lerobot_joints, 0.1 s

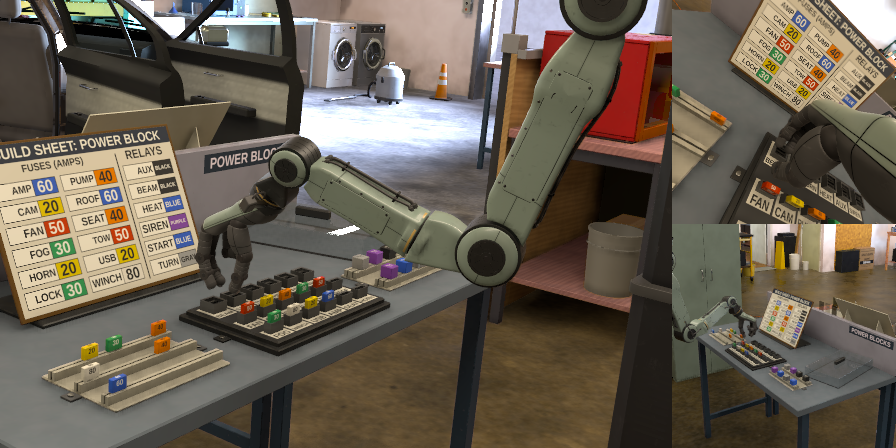R joints -20 11 102 -12 -78 19, 618 173 82, 0 0 -100, 100 0 0, 24, tips 19 34 148, 31 77 150, 8 78 149, -13 48 79. Torso joints 780. Base. Camera -454 1342 613, 57 -78 -25, -80 -60 8
{"j1.pos": -20.3, "j2.pos": 10.8, "j3.pos": 101.9, "j4.pos": -12.4, "j5.pos": -77.8, "j6.pos": 18.9, "grip.pos": 21, "thumb_x.pos": 19.1, "thumb_y.pos": 34.4, "thumb_z.pos": 148.2, "index_x.pos": 30.7, "index_y.pos": 77.4, "index_z.pos": 149.8, "middle_x.pos": 7.9, "middle_y.pos": 77.8, "middle_z.pos": 149.2, "ring_x.pos": -13.3, "ring_y.pos": 48.4, "ring_z.pos": 79.4, "t1.pos": 779.8, "forward.pos": 0.0, "left.pos": 0.0, "turn_left.pos": 0.0}

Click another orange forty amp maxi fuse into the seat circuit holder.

{"j1.pos": -25.4, "j2.pos": 14.4, "j3.pos": 96.9, "j4.pos": -15.1, "j5.pos": -77.5, "j6.pos": 23.6, "grip.pos": 21, "thumb_x.pos": 19.1, "thumb_y.pos": 34.0, "thumb_z.pos": 148.1, "index_x.pos": 30.0, "index_y.pos": 78.2, "index_z.pos": 149.6, "middle_x.pos": 7.9, "middle_y.pos": 77.9, "middle_z.pos": 149.2, "ring_x.pos": -13.3, "ring_y.pos": 48.4, "ring_z.pos": 79.5, "t1.pos": 779.8, "forward.pos": 0.0, "left.pos": 0.0, "turn_left.pos": 0.0}
